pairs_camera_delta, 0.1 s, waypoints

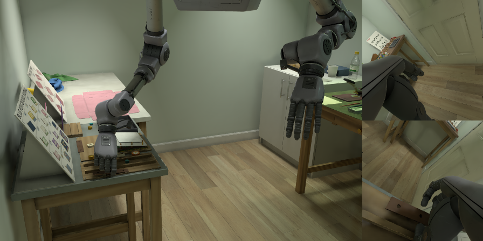R -253 184 1237, -12 93 35, 19 37 -91, 19, tips 15 23 109, 23 70 109, 5 44 74, -11 40 66, -27 38 60. L 310 16 938, 0 94 33, 43 -30 85, 96, tips 15 12 123, 26 -105 124, 5 -106 125, -16 -106 122, -40 -102 103. Base. Camera 595, 0 -94 -33

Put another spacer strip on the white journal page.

R: rotation rx=-0.3 ry=+0.7 rz=-0.1 grip=-7 thumb thumb_x=+0 thumb_y=+5 thumb_z=+0 index index_x=-1 index_y=-5 index_z=+0 middle middle_x=+0 middle_y=-1 middle_z=-1 ring ring_x=+0 ring_y=+0 ring_z=+0 little little_x=+0 little_y=+0 little_z=-1 | L: position x=+0 y=+0 z=+0 | base forward=-1 left=+0 turn_left=+0.0
